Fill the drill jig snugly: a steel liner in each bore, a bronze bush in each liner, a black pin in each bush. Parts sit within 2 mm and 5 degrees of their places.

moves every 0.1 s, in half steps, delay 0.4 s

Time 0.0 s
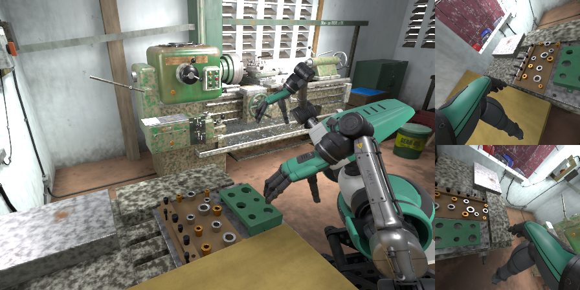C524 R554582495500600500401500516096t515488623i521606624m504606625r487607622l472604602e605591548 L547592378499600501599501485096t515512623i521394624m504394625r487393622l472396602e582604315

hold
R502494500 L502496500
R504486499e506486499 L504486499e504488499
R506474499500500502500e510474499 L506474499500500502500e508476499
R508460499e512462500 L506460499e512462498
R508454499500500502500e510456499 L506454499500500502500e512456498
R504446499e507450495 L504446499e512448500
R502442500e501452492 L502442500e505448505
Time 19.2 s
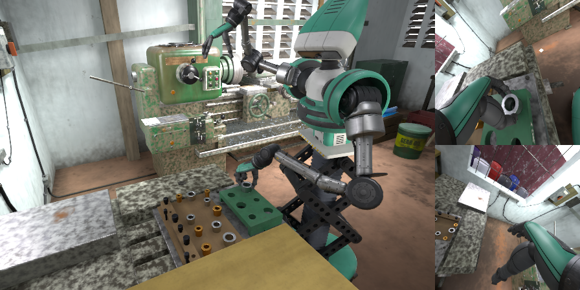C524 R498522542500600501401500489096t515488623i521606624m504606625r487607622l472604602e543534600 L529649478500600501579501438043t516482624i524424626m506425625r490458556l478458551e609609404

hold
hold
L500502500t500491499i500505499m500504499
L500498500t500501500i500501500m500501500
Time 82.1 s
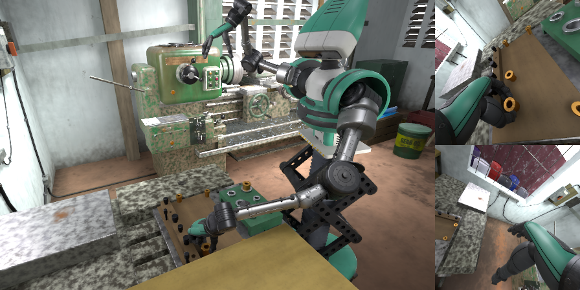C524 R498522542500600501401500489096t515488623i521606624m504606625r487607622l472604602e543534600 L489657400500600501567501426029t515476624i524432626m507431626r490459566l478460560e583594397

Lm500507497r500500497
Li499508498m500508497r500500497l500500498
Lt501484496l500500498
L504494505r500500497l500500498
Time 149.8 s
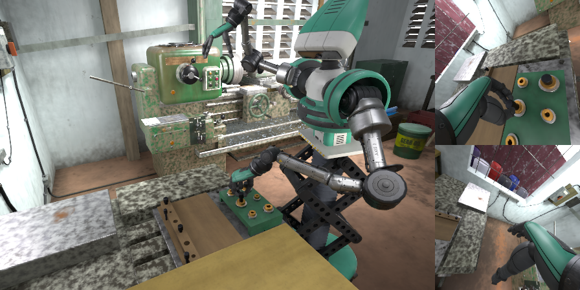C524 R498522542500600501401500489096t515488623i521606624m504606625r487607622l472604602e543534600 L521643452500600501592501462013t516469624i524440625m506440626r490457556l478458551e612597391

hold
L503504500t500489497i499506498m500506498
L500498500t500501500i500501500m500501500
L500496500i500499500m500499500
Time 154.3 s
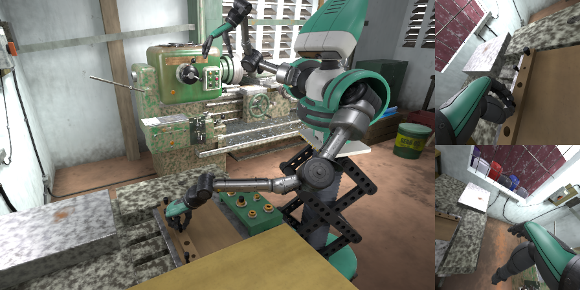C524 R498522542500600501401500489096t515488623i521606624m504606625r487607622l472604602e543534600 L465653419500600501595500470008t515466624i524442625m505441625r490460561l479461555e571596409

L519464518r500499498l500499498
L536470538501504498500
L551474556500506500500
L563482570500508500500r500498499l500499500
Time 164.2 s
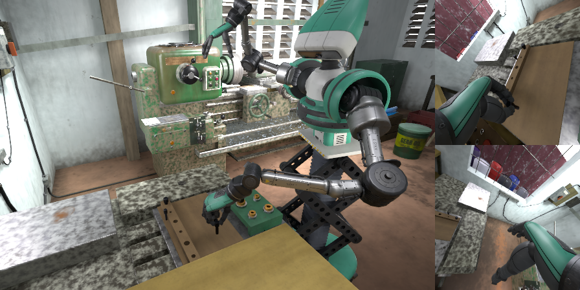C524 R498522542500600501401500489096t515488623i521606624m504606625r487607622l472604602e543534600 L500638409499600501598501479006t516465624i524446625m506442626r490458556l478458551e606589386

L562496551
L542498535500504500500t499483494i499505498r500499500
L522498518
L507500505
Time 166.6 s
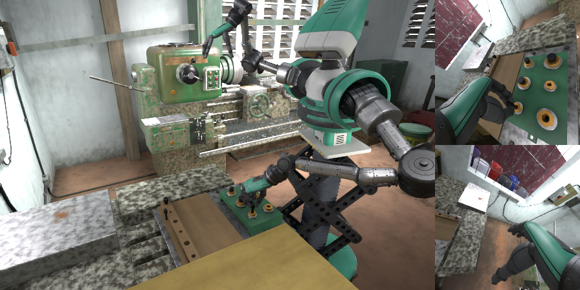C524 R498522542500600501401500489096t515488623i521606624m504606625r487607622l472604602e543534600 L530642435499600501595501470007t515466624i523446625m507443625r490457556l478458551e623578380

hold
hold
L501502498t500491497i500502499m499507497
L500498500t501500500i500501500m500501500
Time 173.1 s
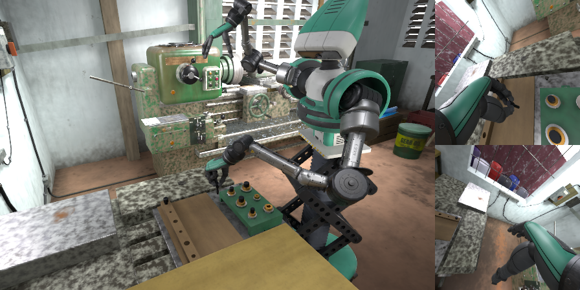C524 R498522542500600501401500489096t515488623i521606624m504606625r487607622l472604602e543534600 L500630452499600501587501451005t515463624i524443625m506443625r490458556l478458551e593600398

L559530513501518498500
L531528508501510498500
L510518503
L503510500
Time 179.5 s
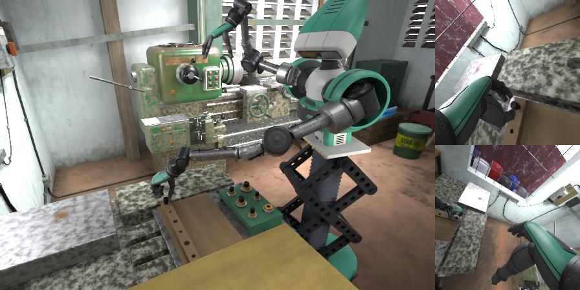C524 R498522542500600501401500489096t515488623i521606624m504606625r487607622l472604602e543534600 L444649459500600501595500470025t514473624i524433625m506433625r490459565l478460559e548583441

Lt500497500i500505500m500505500
Lt500501500i500501500m500501500
Lt501492498i499503499m500502499
Lt502483494i498507497m499506496r500500497l501500498
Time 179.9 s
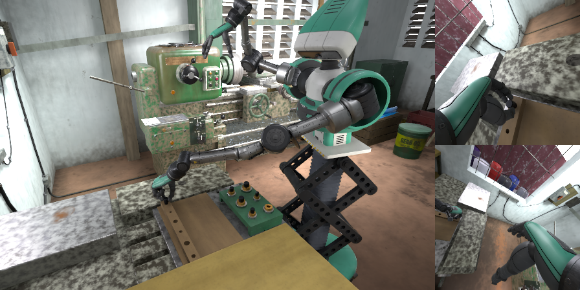C524 R498522542500600501401500489096t515488623i521606624m504606625r487607622l472604602e543534600 L444653459500600501595500470016t515469624i524438625m506438625r490459565l478460559e547582443

Lt502477492i498510496m499509495
Ll501500497
Li498511496m500510496r500500497
L500496500l500500498
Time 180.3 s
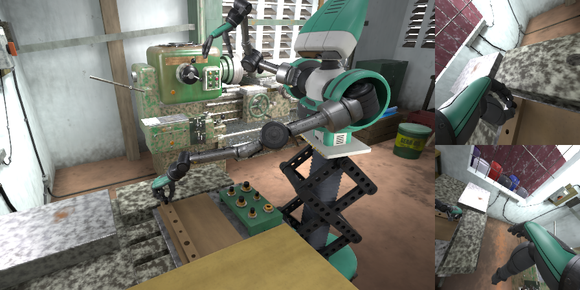C524 R498522542500600501401500489096t515488623i521606624m504606625r487607622l472604602e543534600 L444653459500600501595500470013t515469624i524440626m506440625r490459565l478460559e547580445

L500488500r500500497l500500498
L502476501
L503466500r499500497l500499498
L507458497501502498500
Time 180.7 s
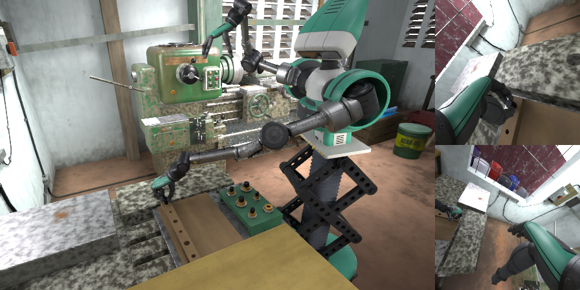C524 R498522542500600501401500489096t515488623i521606624m504606625r487607622l472604602e543534600 L444653459500600501595500470011t515467624i524440625m506441625r491459561l479460556e547580444

L521456498501504498500r500499498l500499498
L542458496500510500500
L573464491500516500500
L598464487503520500500r499499499l500499499e575556409
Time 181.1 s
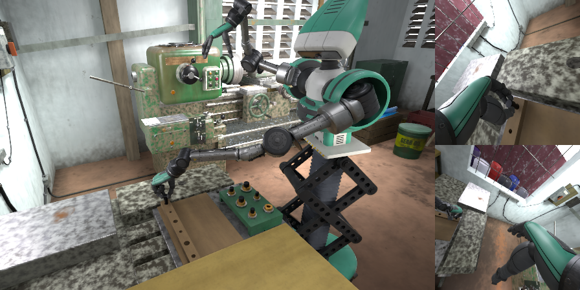C524 R498522542500600501401500489096t515488623i521606624m504606625r487607622l472604602e543534600 L444648459500600501595500470011t515467624i524440625m506441625r490459558l479460554e549584441

L614468486501522498500
L618470483501526498500
L617472485501526498500
L617476485501526498500
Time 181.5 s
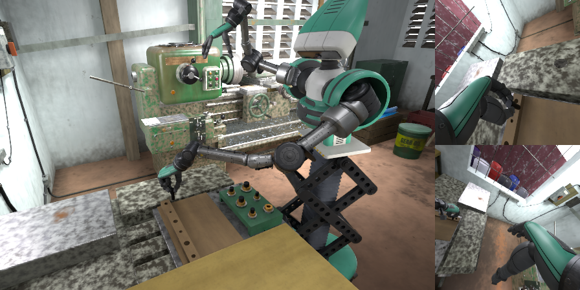C524 R498522542500600500401500489096t515488623i521606624m504606625r487607622l472604602e543534600 L454640457500600501593500463011t515467624i524440625m506441625r490459557l478459552e556592429

L617478485502526497500
L618480483502526497500
L616484482501526498500
L616488482501526498500
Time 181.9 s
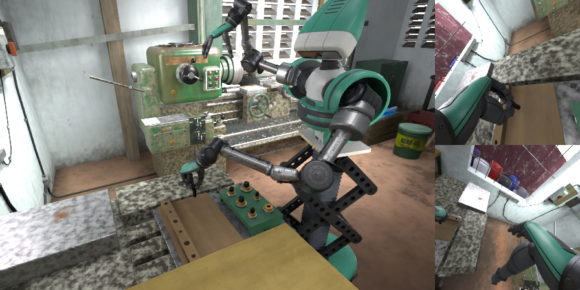C524 R498522542500600500401500489096t515488623i521606624m504606625r487607622l472604602e543534600 L477634454499600501585501448011t515467624i524440625m506441625r490458556l478458551e573600412

L616492482501524498500
L616498482501524498500
L616506482501526498500
L612512482501526498500
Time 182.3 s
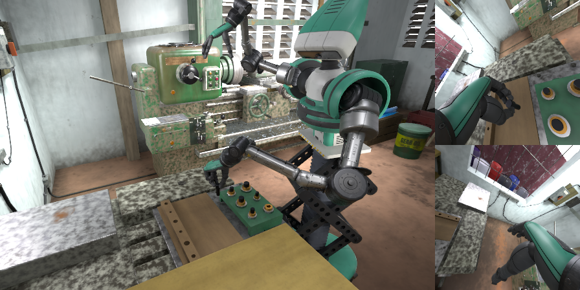C524 R498522542500600500401500489096t515488623i521606624m504606625r487607622l472604602e543534600 L501631451499600501575501434011t515467624i524440625m506441625r490458556l478458551e590600399

L602518485501522498500
L585520487501518498500
L557520492501512498500
L531516495501508498500
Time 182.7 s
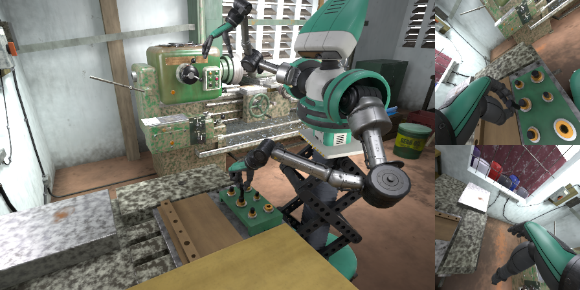C524 R498522542500600500401500489096t515488623i521606624m504606625r487607622l472604602e543534600 L524631447499600501563501422011t515467624i524440625m506441625r490458556l478458551e608591387

L510510497
L501506498
hold
hold
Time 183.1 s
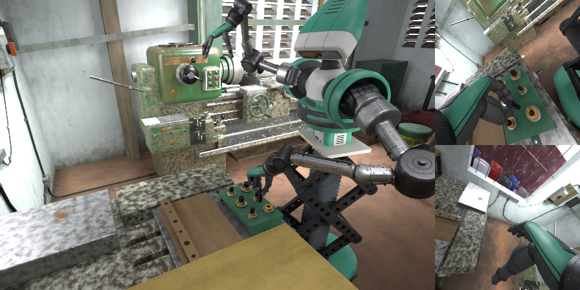C524 R498522542500600501401500489096t515488623i521606624m504606625r487607622l472604602e543534600 L539635445500600501554501416011t515467624i524440625m506441625r490458556l478458551e621577380

hold
L522504494e517476493
L540506489
L541506490
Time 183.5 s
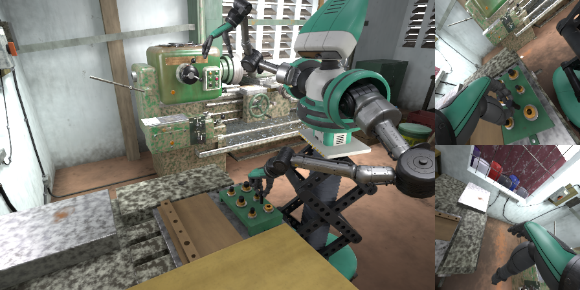C524 R498522542500600501401500489096t515488623i521606624m504606625r487607622l472604602e543534600 L540637445500600501553501415011t515467624i524440625m506441625r490458556l478458551e621577380

L525504496
L510508497
L503510500
L500514500
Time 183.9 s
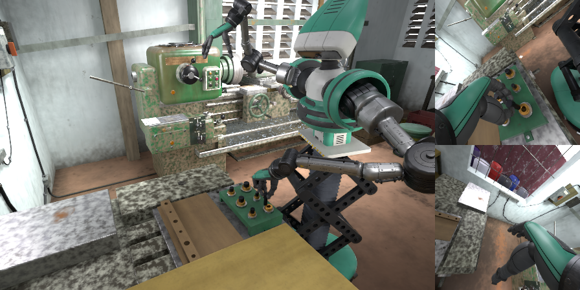C524 R498522542500600501401500489096t515488623i521606624m504606625r487607622l472604602e543534600 L544638443500600501553501415011t515467624i524440625m506441625r490458556l478458551e624573379

L500514500
L503520500
L503526500
L501530498
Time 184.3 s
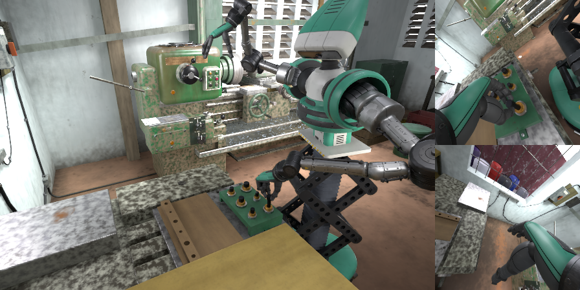C524 R498522542500600501401500489096t515488623i521606624m504606625r487607622l472604602e543534600 L547639443500600501553501415011t515467624i524440625m506441625r490458556l478458551e627571378

L501530498
L503530500
L503528500
L501520498
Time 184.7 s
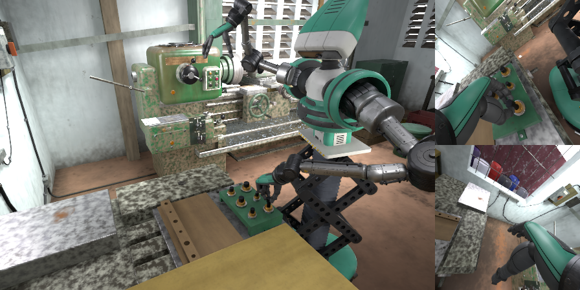C524 R498522542500600501401500489096t515488623i521606624m504606625r487607622l472604602e543534600 L547643443500600501553501415011t515467624i524440625m506441625r490458556l478458551e626572379

hold
hold
L501502498t501485495i499509497m500507497r500499499
L501498498t500495499i500503499m500502499r500499500
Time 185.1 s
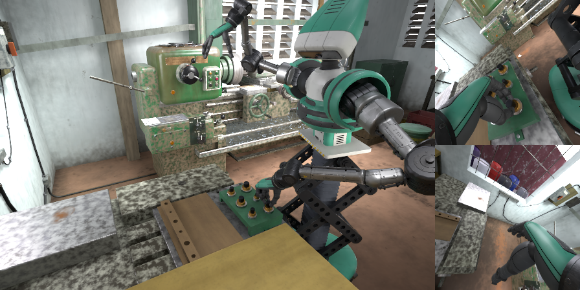C524 R498522542500600501401500489096t515488623i521606624m504606625r487607622l472604602e543534600 L547647443500600501553501415011t515467624i524440625m506441625r490458556l478458551e626575380

L502496501t500501500i500499500m500499500r500501500
L502492501t500501500i499499500m500499500r500501500
L502480501t500501500i499498500m500498500
L501462498t500502500i500498500m500498500
L502438494t500505500i500494500m500494500r500500502l500501501
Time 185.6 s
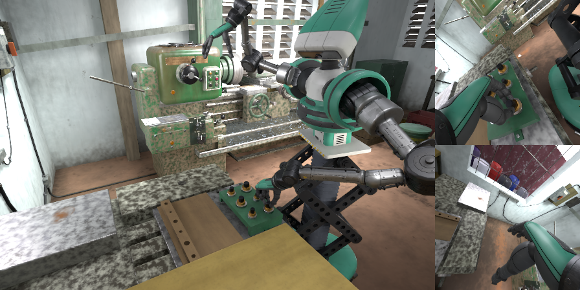C524 R498522542500600501401500489096t515488623i521606624m504606625r487607622l472604602e543534600 L547647443500600501553501415012t515467624i524440625m507441625r490457556l478458551e626576380

L505420486t500511500i500489500m500488500r500501504l500500503e526476499
L510410473t500515500i500484500m500484500l500501504
L516412457t500517500i500483500m500483500r500501506
L524424439t500511500l501502504
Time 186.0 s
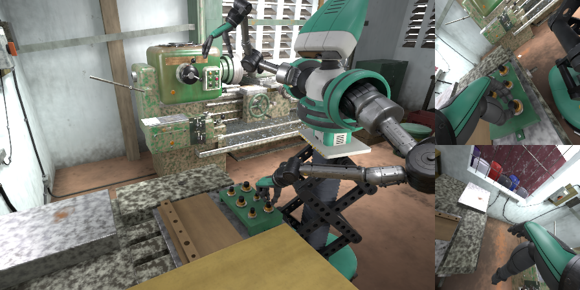C524 R498522542500600501401500489096t515488623i521606624m504606625r487607622l472604602e543534600 L547644443500600501553501415016t515469624i524438625m506438625r490458556l478458551e626572379

L529438425t500506500r500500504
L532458417l501501503
L531474419r500500502
L525488434
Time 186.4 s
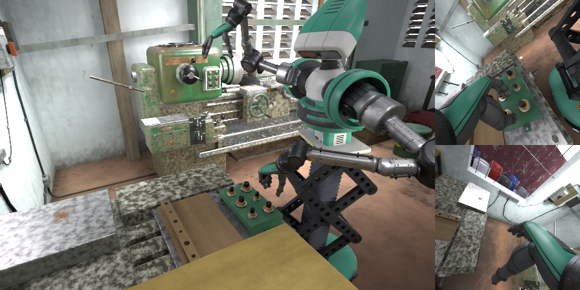C524 R498522542500600501401500489096t515488623i521606624m504606625r487607622l472604602e543534600 L549627438500600501553501415048t515485624i524421626m507421625r490460561l478459555e635572381

L518494451l500500501
L509500474
L503500490
hold
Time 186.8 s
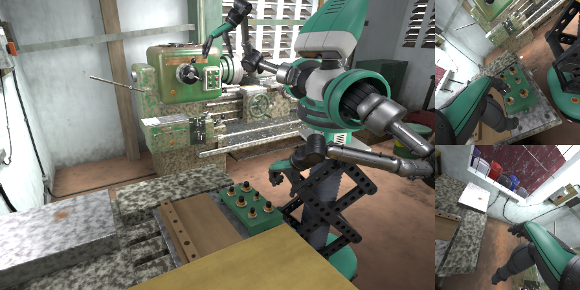C524 R498522542500600501401500489096t515488623i521606624m504606625r487607622l472604602e543534600 L555617423500600502553502415060t515491624i524416625m507416625r490460565l479461559e647579389

hold
hold
hold
hold
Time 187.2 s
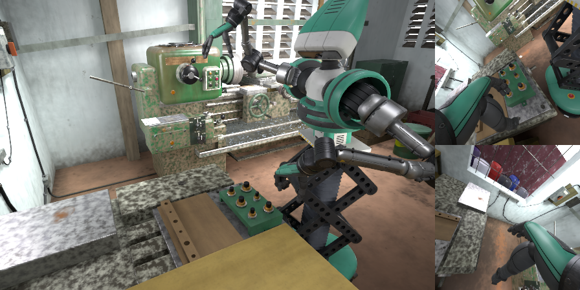C524 R498522542500600501401500489096t515488623i521606624m504606625r487607622l472604602e543534600 L557617416500600502553501415060t515491624i524416625m507416625r490460566l478461560e649580391

hold
hold
hold
hold
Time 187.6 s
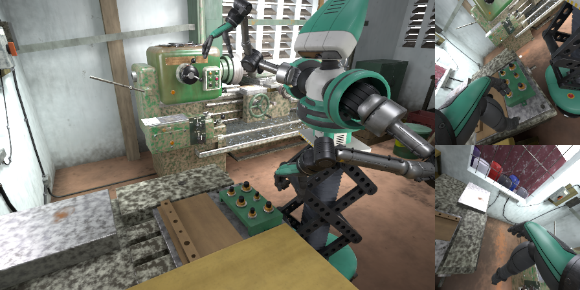C524 R498522542500600501401500489096t515488623i521606624m504606625r487607622l472604602e543534600 L557617416500600501553501415060t515491624i524416625m507416625r490460566l478461560e649580391

hold
hold
hold
hold
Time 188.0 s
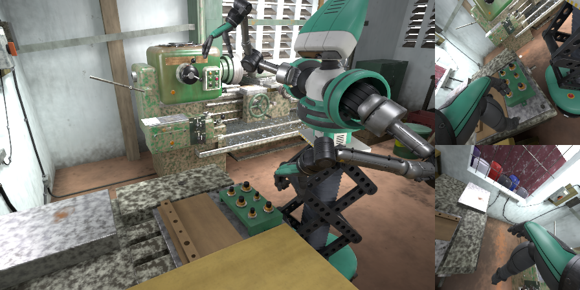C524 R498522542500600501401500489096t515488623i521606624m504606625r487607622l472604602e543534600 L557617416500600501553501415060t515491624i524416625m507416625r490460566l478461560e649580391

done
